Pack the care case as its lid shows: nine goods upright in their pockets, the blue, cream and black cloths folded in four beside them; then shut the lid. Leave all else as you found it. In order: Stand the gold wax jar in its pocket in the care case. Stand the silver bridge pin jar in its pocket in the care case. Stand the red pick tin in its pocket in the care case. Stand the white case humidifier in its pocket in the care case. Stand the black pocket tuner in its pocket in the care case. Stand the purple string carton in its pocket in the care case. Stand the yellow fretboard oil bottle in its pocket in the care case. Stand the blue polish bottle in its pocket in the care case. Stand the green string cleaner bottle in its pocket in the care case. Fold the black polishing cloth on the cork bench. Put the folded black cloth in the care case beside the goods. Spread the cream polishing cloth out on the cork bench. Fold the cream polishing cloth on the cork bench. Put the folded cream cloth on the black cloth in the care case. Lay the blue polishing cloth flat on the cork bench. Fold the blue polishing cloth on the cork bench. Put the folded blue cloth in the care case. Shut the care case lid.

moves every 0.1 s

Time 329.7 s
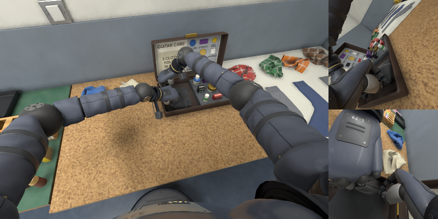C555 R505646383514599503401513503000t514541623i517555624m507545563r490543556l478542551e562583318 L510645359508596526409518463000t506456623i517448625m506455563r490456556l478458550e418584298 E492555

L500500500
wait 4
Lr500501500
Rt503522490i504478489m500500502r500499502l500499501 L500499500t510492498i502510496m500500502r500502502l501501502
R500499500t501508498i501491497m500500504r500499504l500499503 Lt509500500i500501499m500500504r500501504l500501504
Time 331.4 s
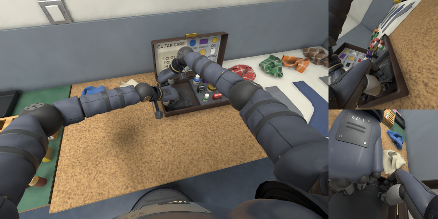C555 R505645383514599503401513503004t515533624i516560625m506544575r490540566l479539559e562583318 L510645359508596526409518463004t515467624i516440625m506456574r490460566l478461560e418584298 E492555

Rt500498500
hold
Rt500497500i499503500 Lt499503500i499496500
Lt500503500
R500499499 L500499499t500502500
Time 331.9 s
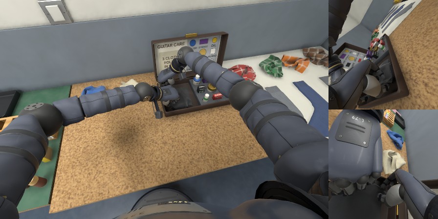C555 R505645384514599503401513503008t515530624i515563625m506544575r490540566l479539559e562583318 L510645359508596526409518463009t515470624i515437625m506456574r490460566l478461560e418584298 E492555

hold
hold
hold
hold
hold
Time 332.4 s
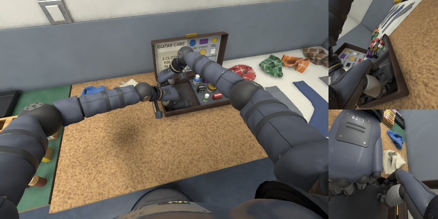C555 R505645383514599503401513503009t515530624i515564625m506544575r490540566l479539559e563583318 L510645359508596526409518463010t515471624i515436625m506456574r490460566l478461560e418584298 E492555

R500493500t500499500i500502500 L500493500t500501500i500499500
R501486500500500501500t500496500i500504500 L499486500500500501500t500503500i500497500e497489504
R502478500500501503500e513491502 L497478499499499502500
R503474498499502504500t500496500i499504500 L494474498498497503500t500504500i500496500
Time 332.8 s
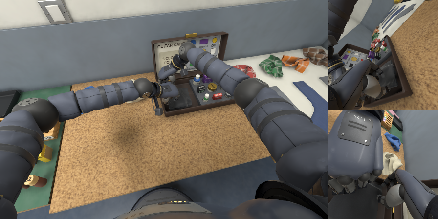C555 R505639383511599503401511504014t515526624i515567625m506544575r490540566l479539559e566581319 L510638359506597526409516462013t515473624i515434625m506456574r490460566l478461560e417580299 E492555

R507473497499504504500 L487474496497494501500
R511477496499507504500t501498500i500503500 L480479494496491500500t500503500i500497500
R513479495500509504500t500498500 L477481493496489499500
R512480495500509504500t500497500i500503500 L477481492496489499500t500503500i499497500
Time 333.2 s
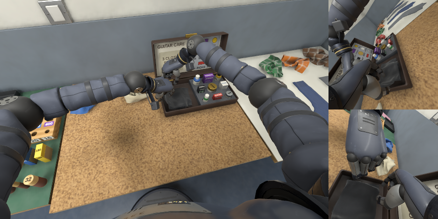C555 R510629382505600501401505514018t515524624i515570625m506544575r490540566l479539559e576579317 L501629356503598521415514449018t515476624i515430625m506456574r490460566l478461560e410576298 E492555

R513479495499509504500 L477481492495489499500
R513480495499509504500t500498500 L477481493495490499500t500502500
R511484496499507503500 L481485495496492499500i500499500
R507489497500505502500 L487489496497494499500
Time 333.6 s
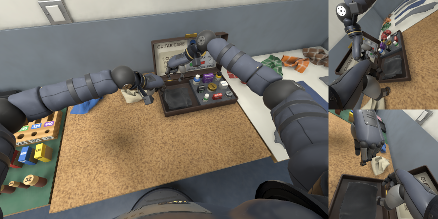C555 R514621380501600500403501525021t515522624i515572625m506544575r490540566l479539559e585579315 L492622354502599515423511437021t515478624i515428625m506456574r490460566l478461560e402574294 E492555

R503494498 L493494498
L498498499500499500500
hold
hold
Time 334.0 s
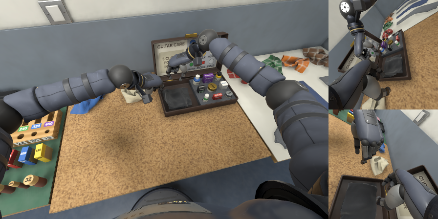C555 R515620379500600500404500527021t515522624i515572625m506544575r490540566l479539559e587578314 L491621353502599515424511436021t515478624i515428625m506456574r490460566l478461560e400573293 E492555

R501500497500501500500 L494501504500496499500
R501500493500503500500 L486501508501492498500
R502500489500504500500 L477501512501487497500
R502500487500505500500 L473500515501484496500t500499500
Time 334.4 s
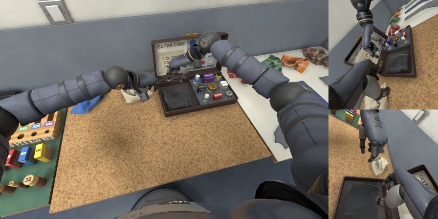C555 R515620376500600500405500531021t515522624i515572625m506544575r490540566l479539559e590579312 L484621357503599516435514426021t515478624i515428625m506456574r490460566l478461560e398575291 E492555

R502500485500506500500 L470501517502482496500i500501500e488505489
R502500485499506500500 L469501517502482496500e489504490
R502500485499506500500e514498493 L469501517502482496500t501495499i501505499m500500499r500500499l500500499
R501500485500506500500 L470501518502482496500t500499500i500501500m500500499r499500500l501500500
